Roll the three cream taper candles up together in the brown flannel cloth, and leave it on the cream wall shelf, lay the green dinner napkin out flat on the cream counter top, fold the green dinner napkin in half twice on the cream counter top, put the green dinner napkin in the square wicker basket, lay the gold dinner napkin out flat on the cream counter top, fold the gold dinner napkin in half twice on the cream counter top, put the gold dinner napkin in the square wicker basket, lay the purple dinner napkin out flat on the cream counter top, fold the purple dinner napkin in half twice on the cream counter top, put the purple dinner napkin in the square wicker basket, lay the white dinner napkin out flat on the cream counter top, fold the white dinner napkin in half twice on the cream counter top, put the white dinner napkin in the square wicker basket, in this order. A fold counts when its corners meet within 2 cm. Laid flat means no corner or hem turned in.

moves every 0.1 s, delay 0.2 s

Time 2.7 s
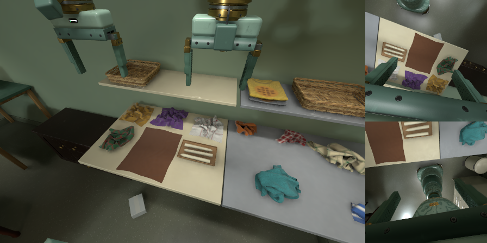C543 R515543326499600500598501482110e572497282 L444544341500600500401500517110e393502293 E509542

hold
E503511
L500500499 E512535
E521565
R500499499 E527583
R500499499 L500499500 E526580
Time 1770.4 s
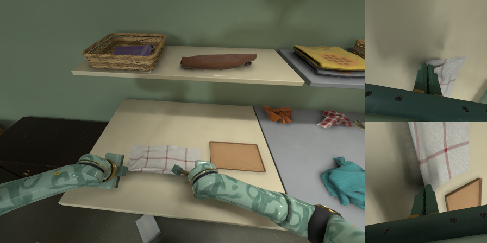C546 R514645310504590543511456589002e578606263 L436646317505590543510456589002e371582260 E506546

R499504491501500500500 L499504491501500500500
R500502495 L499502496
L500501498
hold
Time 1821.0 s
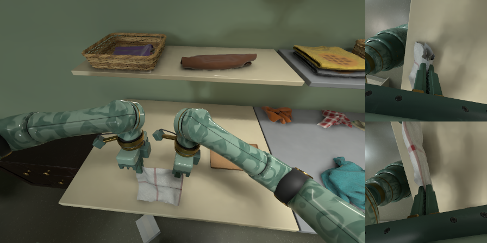C546 R493620303481597487511515598003e563594282 L460618306498599485512515598003e391565298 E506546

R502506515500501500500 L502506515
R501507515 L502508515500501500500
R501508514500501500500 L501508515500501500500
R502507511 L501507512500501500500
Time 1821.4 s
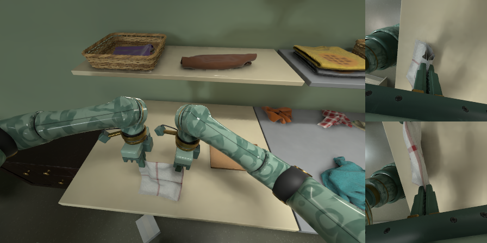C546 R493622309481597487512515598003e562593283 L461620312499599485511515598003e393566299 E506546

R501505508500501500500 L501505509
L501502504500500500500
R500500500
hold
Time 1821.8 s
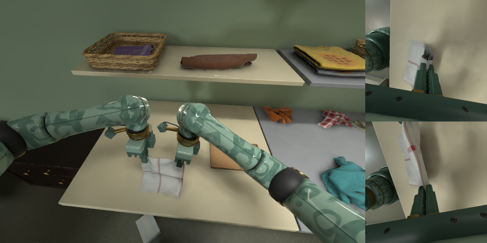C546 R494625315481597487513516598003e560594282 L461623317498599485513515598003e395568300 E506546

hold
hold
R500502503499500500500 L500502503499501501500
R500504506498501500500 L500505506
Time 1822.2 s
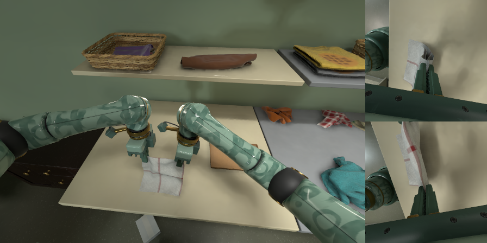C546 R494625315481597487513515598003e560594282 L461624317498599485513515598003e395568300 E506546

R501507509498501500500 L501509511498501500500
R502510512498501501500 L502512514498501500500
R502512514498502501500 L502513516498502500500
R501512513498502500500 L502513515498502500500
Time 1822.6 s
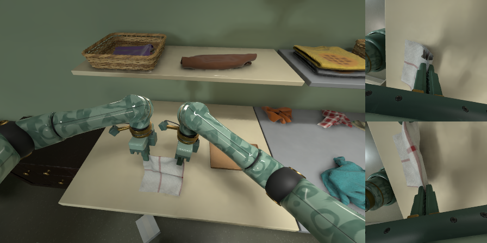C546 R494628318480597485514518597003e559594283 L462627321497598482514518597003e397569301 E506546

R501512512498501500500 L502513513498501500500
R501511511498501501500e489501499 L501512512498501501500
R501511510497501501500e489501499 L501512512497501501500
R501512509497501500500 L501512511497500501500
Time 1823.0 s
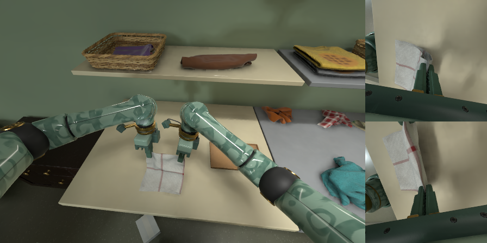C546 R495633324479596481516522596003e555594283 L463633327497598478516522596003e402572302 E506546

R501511510498501500500 L502512510498500500500
R501510510498501500500 L502511510498501500500
R501509508498501501500 L501511509498501500500
R501509508 L501510509498501501500
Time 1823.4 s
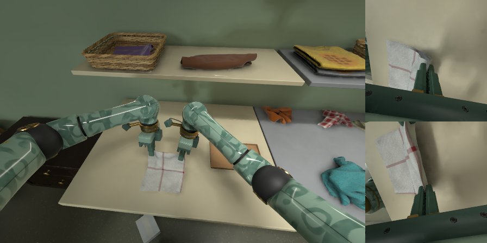C546 R495638328478595477518527595003e551594283 L463638332495596474517527595003e408575304 E506546

R500508508499501500500 L501509509
R500507507 L501509508499501500500
R501507507499500500500 L501508507
R501505506499500501500 L501506507499500500500
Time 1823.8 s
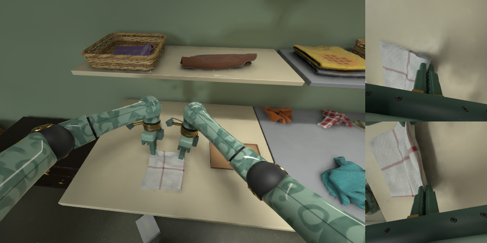C546 R496642332477594475519530594003e547591284 L463642336494595471518530594003e414577305 E506546

R501504506 L501505507
R501504506 L501504507
R500503506 L501503506
R500502506 L500503505
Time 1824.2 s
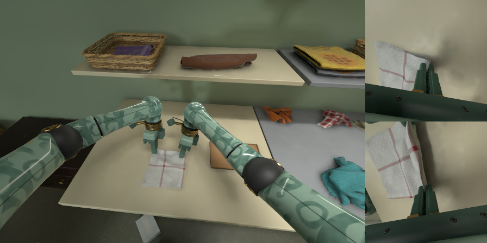C546 R496645335477594474519531593003e545589286 L464645340494595469519531593003e418578305 E506546

R501502505 L500502504
R501501503 L501501503
R500500501
hold
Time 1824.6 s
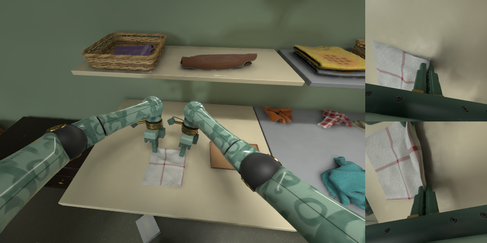C546 R496646337477594474519531593003e543586288 L464647342494595469519531593003e421578306 E506546

hold
R500498500500500500510 L499498500500500500510
R500497500500500500523 L500497500500500500523
R500496500 L500496500
R500496500 L500496500
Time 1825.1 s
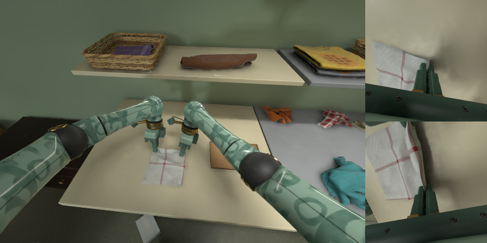C546 R496646337477594474519531593006e542585288 L464647342494595470519531593006e421578306 E506546

R501497502501500499500 L500497502502500500500
R501498505503500499500 L501498505504500499500
R501498509506500499500 L501498509505500499500
R501498512507500499503 L501498512506500499500
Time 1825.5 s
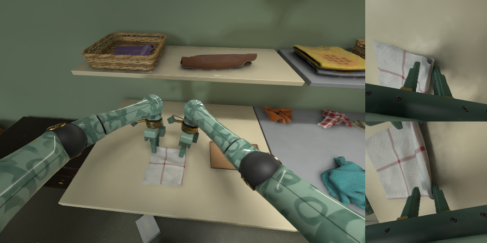C546 R496644338477594475519530594026e542585288 L464645343494595471519530594026e421578306 E506546

R501499514507500499500 L502498514507500499500
R501499514507500499500 L502499514508500499503
R501497511507500499500 L502499511508500499500
R501496508507500499500 L501497508507500498500
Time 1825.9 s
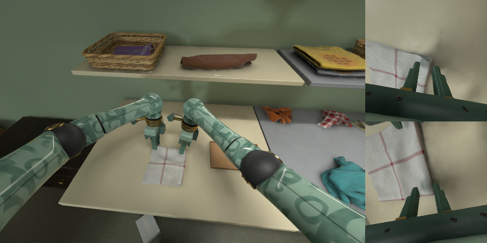C546 R497644343479596483519521596029e543584289 L465645348496598479519521596026e420577306 E506546

R501494505507500499500 L501493505506500498500
R501490503506500499500 L500490502506499499500
R500487501506499499500 L500487500506499499500
R500486500506499499500 L499485498506499499500
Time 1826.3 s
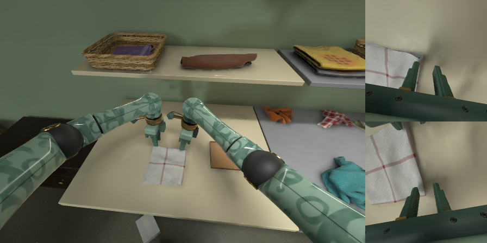C546 R497642347481598493520511597029e545585288 L465643352498599489520511597029e418577306 E506546

R499486496504499499500 L498485494505499499500
R499486490503498499500 L498487488503498499500
R498487483503498500500 L497487481502498500500
R496488477502499500500 L496487476502499500500
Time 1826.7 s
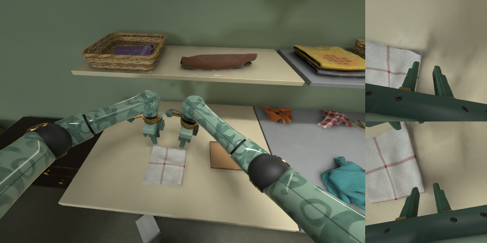C546 R497637347482598501518503598029e548588287 L465638351500600498518502598029e412576305 E506546

R496488474502499499500 L495488473502499500500
R495489474 L495490473501499500500e481499491
R496493480501499500500 L496492479501499500500
R498496487501499500500 L498495486
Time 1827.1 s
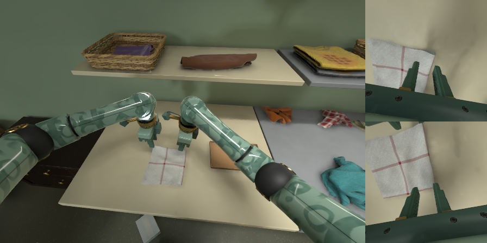C546 R496631338483598505516498599029e553593284 L463632342500600502516498599029e403574302 E506546

R499498493 L499498492500500500500
hold
hold
hold
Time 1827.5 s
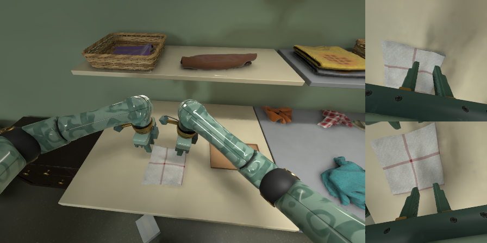C546 R495629332483598506515496599029e555595282 L462630335500600504515496599029e398573300 E506546

R500499498500504500497 L500500500499500500497
R499499495501509500492 L500500500498501499495
R497500491501512500500 L500500500497501499500
R496501487500513500495 L500501499496501499497
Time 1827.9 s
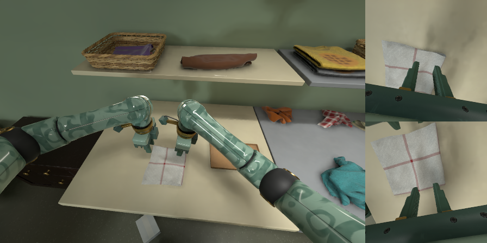C546 R494629331483598506517497598026e555595282 L462630335500600503515497599028e398573300 E506546

R495501484500515500500 L500502500496502499500
R495501482501517500495 L500502500496502499497
R493501480501518500500 L500503500495502500500
R493501480500518500497 L500503500495502500497
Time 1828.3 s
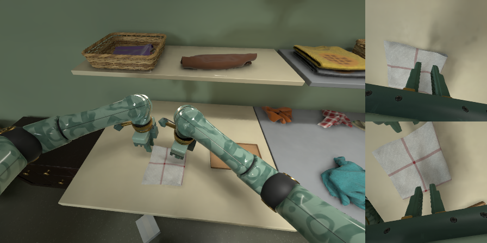C546 R493629326485598510537496593016e556597280 L462630335502600497517502598021e399573300 E506546

R492501480500518500500e493508491 L500503501495502499500
R492501481500518500495e491507491 L499503501495502499497
R492501483500518500500e491506492 L500504500495502499500
R492501486501518500500 L500504500495502499500
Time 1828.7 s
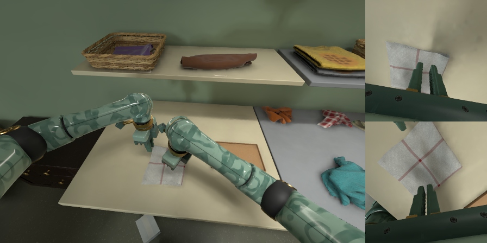C546 R490630318489598515561495579005e554601276 L462632335502599490520509597015e401574301 E506546

R491502488501517500500 L500504501495502499500
R489502490501517501500 L499504501496502499496
R487504491502518502500 L499504501496502499500
R485504491503518502500 L500504500496502499500
